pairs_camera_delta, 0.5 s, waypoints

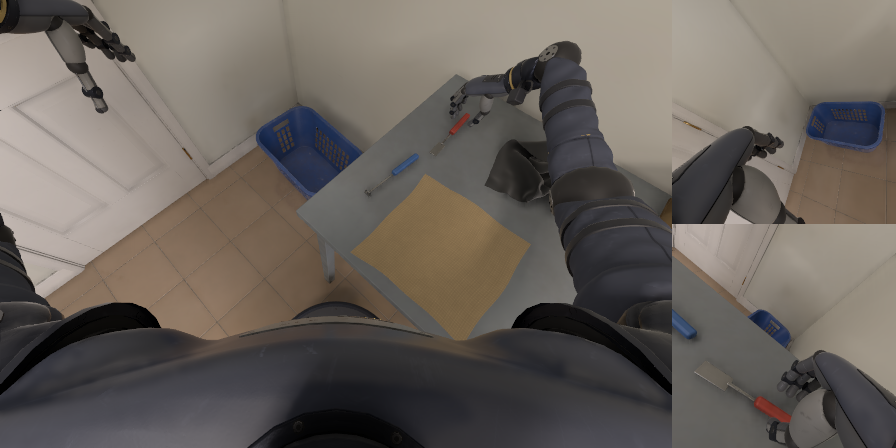R 351 -293 725, 0 41 91, -75 -60 27, 34, tips 15 23 124, 21 71 125, 4 72 125, -13 73 122, -28 75 109. L -357 -234 421, 0 41 91, 0 91 -41, 96, tips 15 12 123, 21 -106 124, 4 -106 125, -13 -107 122, -28 -104 102. Base. Head 0 66. Camera 597, 0 -41 -91

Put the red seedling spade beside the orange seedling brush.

R: position x=-1 y=+11 z=+35 rotation rx=+0.4 ry=+0.0 rz=+0.0 grip=+1 thumb thumb_x=+0 thumb_y=-1 thumb_z=+0 index index_x=+0 index_y=+0 index_z=+0 middle middle_x=+0 middle_y=+0 middle_z=+0 ring ring_x=+0 ring_y=-1 ring_z=+0 little little_x=+0 little_y=-1 little_z=+0 | L: position x=+0 y=+0 z=+0
